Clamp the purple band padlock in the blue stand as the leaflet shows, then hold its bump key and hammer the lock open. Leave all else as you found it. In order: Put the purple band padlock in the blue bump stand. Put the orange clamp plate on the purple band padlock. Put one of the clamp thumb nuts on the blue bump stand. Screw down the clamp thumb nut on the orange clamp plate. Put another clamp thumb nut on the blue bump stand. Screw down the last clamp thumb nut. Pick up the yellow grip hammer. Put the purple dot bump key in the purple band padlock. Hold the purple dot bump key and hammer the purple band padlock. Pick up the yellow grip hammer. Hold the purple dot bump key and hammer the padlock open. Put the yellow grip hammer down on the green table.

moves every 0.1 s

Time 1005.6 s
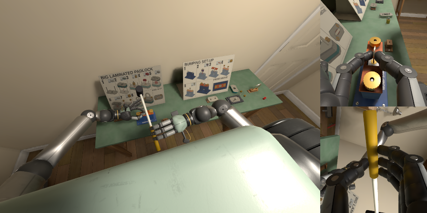C558 R495616289407516467498408461011t500484645i523514646m500514646r477513646e614613260 L472659338591531528528503404000t500510644i523410638m500494647r477410638e389611248 E484558

R498487500505500502500
R498487500505500502500
R499486499505500502500
R499487499504500502500
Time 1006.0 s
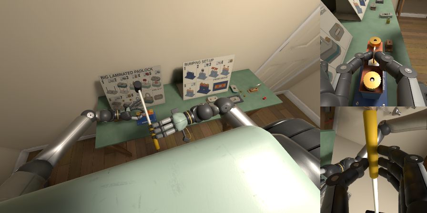C558 R494611289407516468500411455011t500484645i523514646m500514646r477513646e615613261 L472659338591531528528503404000t500510644i523410638m500494647r477410638e389611248 E484558

R498487500504500502500
R498487500505500501500
R499487500505500501500
R499487500505500502500
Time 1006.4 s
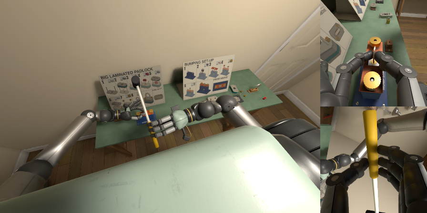C558 R493606290406516469501413450011t500484645i523514646m500514646r477513646e615613263 L472659338591531528528503404000t500510644i523410638m500494647r477410638e389611248 E484558

R498486500505499502500e478519500
R498486500504499502500e445542491
R499506498498500500500e450536482
R501544493486500495500e499502480
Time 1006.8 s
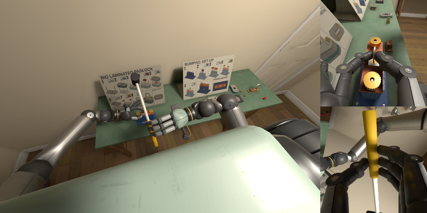C558 R493606290406515469502413451011t500484645i523514646m500514646r477513646e600624259 L473659338591530528528503404000t500510644i523410638m500494647r477410638e389611248 E484558

R504574493476500491500e537476495
R508590499471500490500e531478511
R508595506469500489500e507493521
R506583507474501490500e500497529
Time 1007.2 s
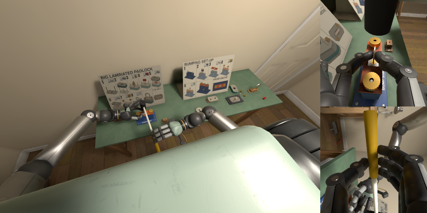C558 R495644290409513461489401493011t500484645i523514646m500514646r477513646e608618261 L472659338591531528528503404000t500510644i523410638m500494647r477410638e388611248 E484558

R505518501495501497500e516486517
R506451495517500504500
R505419490527500508500
R502460491514500504500t500521491i500487495m500487494r500491497
